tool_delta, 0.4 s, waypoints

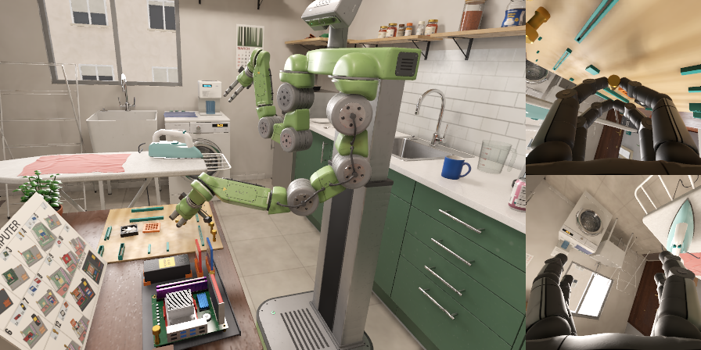R -125 143 1652, -45 62 65, -54 39 -75, 126, tips 18 -74 147, 18 74 147, -18 74 147, -18 -74 147. L -287 562 1049, -48 72 50, -47 26 -84, 12, tips 18 15 146, 18 -14 146, -18 -6 144, -18 6 144. Base. Camera 1381, 1 34 94, 100 -4 0

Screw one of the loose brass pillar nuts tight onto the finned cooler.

R500500500500500500500t500500500m500500500r500500500 L502503496501505427488t500490496i500514495m500506497r500494498 B500500500
